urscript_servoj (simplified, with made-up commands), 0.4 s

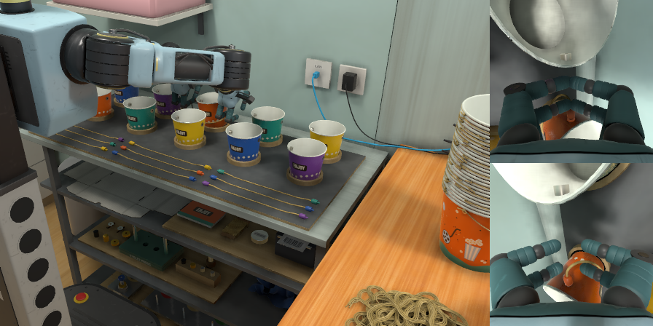R joints 76 33 -97 75 -119 49 57, 651 -166 71, 50 9 -86, -87 7 -50, 23, tips 19 -20 109, 19 19 109, -19 19 109, -19 -20 109. L joints 74 3 -94 55 -133 65 62, 652 20 78, 53 8 -84, 85 -6 53, 0, tips 19 4 110, 19 -7 111, -19 -7 110, -19 6 110. Torso joints 647. Base. Camera -575 -930 707, 75 44 -50, 52 -86 1
right: servoj([1.3350, 0.5815, -1.6958, 1.3037, -2.0784, 0.8480, 0.9884])
right: rq_move(203)
right: set_thumb([0.019, -0.020, 0.109])
right: set_index([0.019, 0.019, 0.109])
right: set_middle([-0.019, 0.019, 0.109])
right: set_ring([-0.019, -0.020, 0.109])
left: servoj([1.2919, 0.0514, -1.6339, 0.9532, -2.3144, 1.1267, 1.0852])
left: rq_move(255)
left: set_thumb([0.019, 0.004, 0.110])
left: set_index([0.019, -0.007, 0.111])
left: set_middle([-0.019, -0.007, 0.110])
left: set_ring([-0.019, 0.006, 0.110])
set_torso([0.647])
set_base([0.000, 0.000, 0.0000])

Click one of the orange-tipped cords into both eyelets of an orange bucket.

right: set_index([0.019, 0.020, 0.109])
right: set_middle([-0.019, 0.020, 0.109])
left: servoj([1.2961, -0.0104, -1.6518, 0.8882, -2.3267, 1.1671, 1.0930])
left: set_thumb([0.019, 0.000, 0.107])
left: set_index([0.019, 0.000, 0.106])
left: set_middle([-0.019, -0.001, 0.106])
left: set_ring([-0.019, 0.001, 0.106])
set_base([0.000, 0.000, -0.0002])
